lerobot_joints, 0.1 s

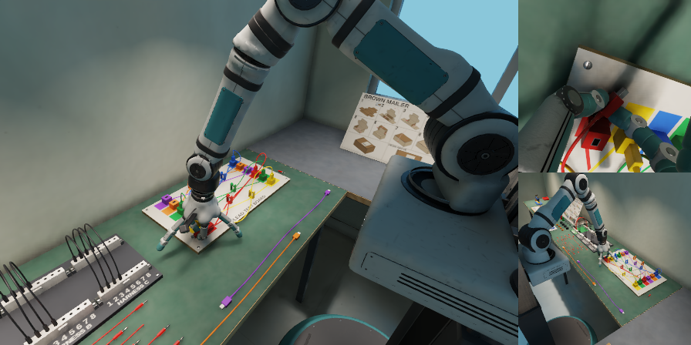R joints -14 51 106 -1 16 52, 569 128 787, 11 2 -99, 79 -61 8, 76, tips 0 -7 146, 111 -36 130, 3 13 143, -69 95 129, -110 -36 131. Torso joints 735. Base. Camera 162 532 1367, 41 -74 -54, -85 -52 7
{"j1.pos": -14.1, "j2.pos": 51.1, "j3.pos": 105.7, "j4.pos": -0.6, "j5.pos": 16.4, "j6.pos": 52.2, "grip.pos": 48, "thumb_x.pos": 0.0, "thumb_y.pos": -6.9, "thumb_z.pos": 145.9, "index_x.pos": 111.2, "index_y.pos": -36.3, "index_z.pos": 129.7, "middle_x.pos": 3.0, "middle_y.pos": 13.5, "middle_z.pos": 142.6, "ring_x.pos": -69.0, "ring_y.pos": 95.4, "ring_z.pos": 129.3, "little_x.pos": -109.7, "little_y.pos": -35.8, "little_z.pos": 130.5, "t1.pos": 735.3, "forward.pos": 0.0, "left.pos": 0.0, "turn_left.pos": 0.0}

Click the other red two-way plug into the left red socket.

{"j1.pos": -14.2, "j2.pos": 51.5, "j3.pos": 105.6, "j4.pos": -0.8, "j5.pos": 16.3, "j6.pos": 52.4, "grip.pos": 39, "thumb_x.pos": 0.0, "thumb_y.pos": -8.1, "thumb_z.pos": 144.9, "index_x.pos": 110.8, "index_y.pos": -35.6, "index_z.pos": 129.9, "middle_x.pos": 0.5, "middle_y.pos": 0.8, "middle_z.pos": 136.2, "ring_x.pos": -68.9, "ring_y.pos": 95.4, "ring_z.pos": 129.4, "little_x.pos": -111.4, "little_y.pos": -36.4, "little_z.pos": 128.9, "t1.pos": 735.0, "forward.pos": 0.0, "left.pos": 0.0, "turn_left.pos": 0.0}
